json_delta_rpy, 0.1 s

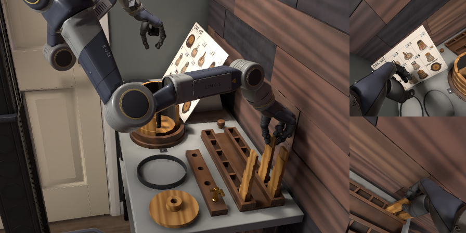R 619 -263 151, 0 0 -100, 100 0 0, 7, tips 15 33 125, 24 55 126, 6 55 126, -10 40 66, -22 39 60. L 378 272 251, 0 0 -100, -100 -9 0, 24, tips 15 -27 125, 24 -66 126, 6 -66 125, -10 -40 66, -22 -39 60. Base. Camera 149 -1027 703, 21 84 -50, 97 -23 3

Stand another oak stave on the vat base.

{"right": {"position": {"x": -0.3, "y": -0.5, "z": 1.4}, "grip": 0.00, "thumb": {"thumb_x": 1.0, "thumb_y": 6.7, "thumb_z": -3.2}, "index": {"index_x": -1.2, "index_y": -2.8, "index_z": -1.1}, "middle": {"middle_x": 0.0, "middle_y": -2.2, "middle_z": -1.6}, "ring": {"ring_x": 0.0, "ring_y": 0.0, "ring_z": -1.0}}}
